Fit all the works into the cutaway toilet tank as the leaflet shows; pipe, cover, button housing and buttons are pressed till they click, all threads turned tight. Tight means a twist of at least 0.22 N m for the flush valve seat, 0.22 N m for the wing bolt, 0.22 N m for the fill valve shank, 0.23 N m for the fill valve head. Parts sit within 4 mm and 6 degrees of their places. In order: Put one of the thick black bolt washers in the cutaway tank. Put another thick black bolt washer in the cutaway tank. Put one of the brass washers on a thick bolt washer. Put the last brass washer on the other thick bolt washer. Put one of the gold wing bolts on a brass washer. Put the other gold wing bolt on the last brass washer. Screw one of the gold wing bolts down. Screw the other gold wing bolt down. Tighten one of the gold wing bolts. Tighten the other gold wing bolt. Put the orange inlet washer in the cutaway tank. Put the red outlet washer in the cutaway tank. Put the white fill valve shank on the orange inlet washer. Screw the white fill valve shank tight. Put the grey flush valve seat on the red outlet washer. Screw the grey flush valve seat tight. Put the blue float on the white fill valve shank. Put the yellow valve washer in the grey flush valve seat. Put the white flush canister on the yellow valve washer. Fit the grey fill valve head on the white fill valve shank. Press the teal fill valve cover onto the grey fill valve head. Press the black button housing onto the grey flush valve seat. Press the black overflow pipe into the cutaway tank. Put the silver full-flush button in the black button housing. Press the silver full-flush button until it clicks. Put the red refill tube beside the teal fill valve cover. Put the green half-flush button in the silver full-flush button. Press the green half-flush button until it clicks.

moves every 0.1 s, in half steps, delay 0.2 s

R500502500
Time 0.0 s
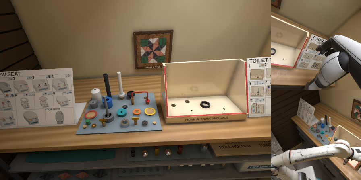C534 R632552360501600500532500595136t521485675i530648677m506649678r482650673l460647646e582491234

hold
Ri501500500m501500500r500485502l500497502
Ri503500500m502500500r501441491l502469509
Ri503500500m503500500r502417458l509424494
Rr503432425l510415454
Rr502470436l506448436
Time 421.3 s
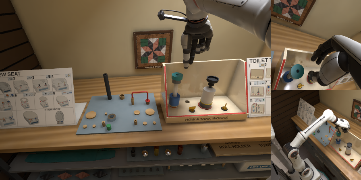C534 R550561401502600500543499590034t521538676i534594678m509594678r486557593l470556585e555522270

R400502522501478512500
R402508524503478514500
R400514524503476514500
R402520524503476514500
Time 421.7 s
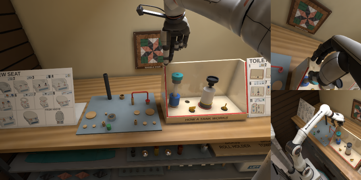C534 R528559406496600500529501596034t521538676i534594678m509594678r486557593l470556585e553523277

R402524526503476514500
R402526528503478514500
R402526528503478514500
R402526528505480512500
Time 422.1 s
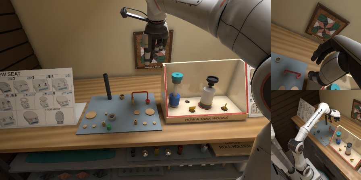C534 R505563411488599500512502599034t521538676i534594678m509594678r486557593l470556585e549524285

R402528528505484510500
R400528530503490508500
R400528530502494506500
R402530528
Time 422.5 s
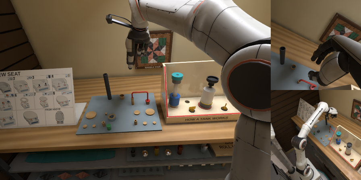C534 R483568417482598500499500600034t521538676i534594678m509594678r486557593l470556585e543526294

R402532528
R404532530
R418532525
R439530519
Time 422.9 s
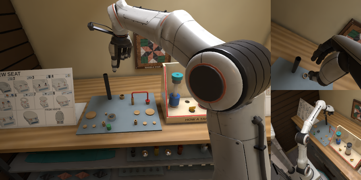C534 R462574424481598500497500600034t521538676i534594678m509594678r486557593l470556585e532533306

R465520511
R488510505
hold
hold
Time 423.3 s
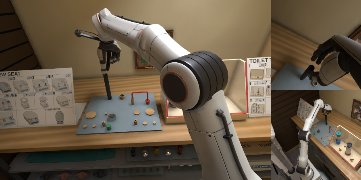C534 R450580427481598500497500600034t521538676i534594678m509594678r486557593l470556585e526537311

R502500500500500502500
hold
R502504500
R502518498
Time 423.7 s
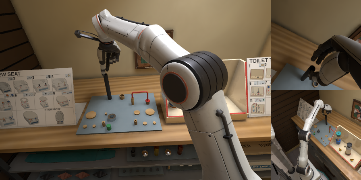C534 R450580427480598500497499600034t521538676i534594678m509594678r486557593l470556585e527537311

R502530498
R502536498
R502532498
R502524498
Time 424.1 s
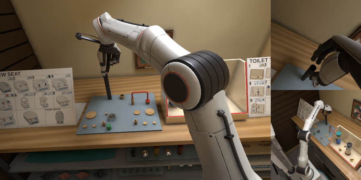C534 R450584427480598500497499600034t521538676i534594678m509594678r486557593l470556585e527536310

R502514498
R502506498
hold
hold
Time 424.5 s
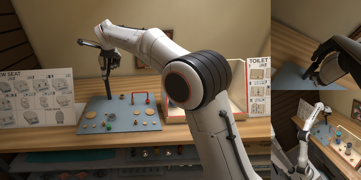C534 R450588427480598500497499600034t521538676i534594678m509594678r486557593l470556585e528536309

Rt500504500i500497500m500497500
Rt500505500i500496500m500496500
Ri500496500m500495500
Rt500504500i500496500m500495500
Rt500503500i500496500m500495500
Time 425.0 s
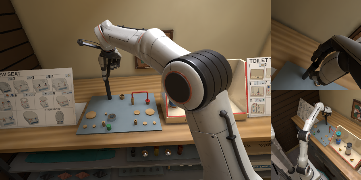C534 R450588427480598500497499600027t521542676i534591678m509591678r486557593l470556585e528536309

Rt500504500i500496500m500495500
Rt500499500i500495500m500501500
Ri500495500m500501500
Ri499495500
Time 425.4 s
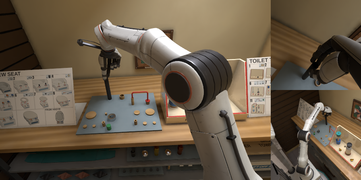C534 R450588427480598500497499600019t521545677i534586678m509586678r486557593l470556585e528536309

Rt501511497i499496498m500495498r500500499l500500499
Rt502525493i498492497m499489496r500500496l500500496
Rt502522494i498493497m499491496r500500496l501501496
Rt502522493i498491496m499489495r500500496l501501496
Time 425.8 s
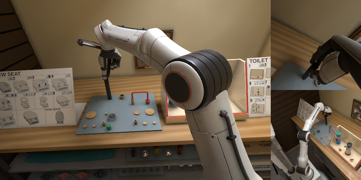C534 R450588427480598500497499600017t521545676i534582678m509586677r486557593l470556584e528536309

Rt503525491i498488495m500487494r500500496l501501496
Rt503528490i497486495m500485494r500501496
Rr500501496l500501497
Rr500501496l500501497
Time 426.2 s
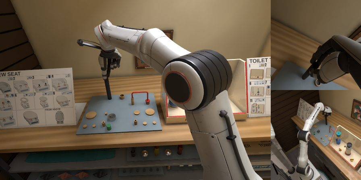C534 R450588427480598500497499600014t521548676i534582677m509586677r486557587l470557578e528536309

Ri498487495r500501496l500501497
hold
Rr499501497l500501497
R502500498
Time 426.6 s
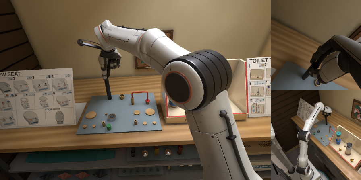C534 R450588427480598500497499600014t521548676i534582677m509586678r486558582l469558575e528536309

Rr499502498
hold
hold
R502484498
R502468498
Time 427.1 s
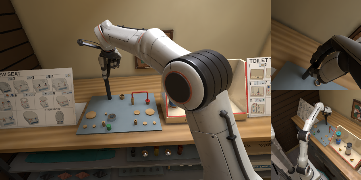C534 R450588427480598500497499600014t521548676i534582677m509586678r485560579l469559572e528536309

R502460498t504530489i497487495m499484493r500501500
R508466495
R527470482500506500500t504534486i496485494m499482491
R549470466500512500500t505538484i496482493m498480490
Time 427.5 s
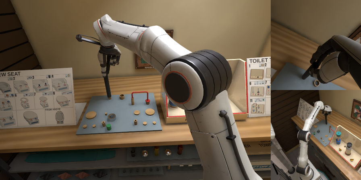C534 R450582427480598500497499600014t521548676i534582677m509586678r486560579l469559572e528536309

R568468450500516500500t505540483m498479490
R579470441500520500500t505539483i497481492
R585472439498524498500
R587472437498526498500
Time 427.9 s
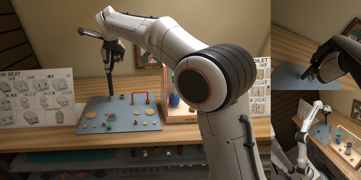C534 R461575419479598503506499600013t521549676i534582677m507585677r486561579l469559572e536528297

R585474439498528498500
R585474439498530496500
R585474439498530496500
R585474439498530496500
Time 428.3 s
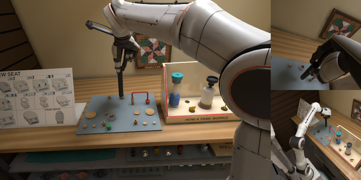C534 R479569406479598507526499596012t521549675i535582677m507585677r486561579l469559572e547523282

R585474439498532496500
R585474439496534496500
R585472441496534496500
R586474445498532496500
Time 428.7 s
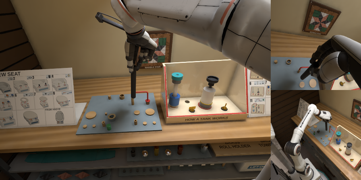C534 R498563393481598512548499588012t521549675i535582677m507585677r486561579l469559572e556522269

R590478452498532496500
R595482460498532496500
R600490472496532496500
R605496481496532496500
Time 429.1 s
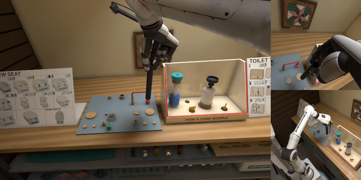C534 R517557382485598516568499573012t521549675i535582677m507585677r486561579l469559572e562523259

R604508497498530498500
R603516514498530498500
R593530532498528496500
R585540551500528496500
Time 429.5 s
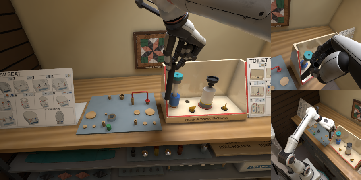C534 R539557379488598518583500556012t521549675i535582677m507585677r486561579l469559572e561524254

R574548564500524496500
R566550569500522496500
R556556572500516496500
R548558572502510498500
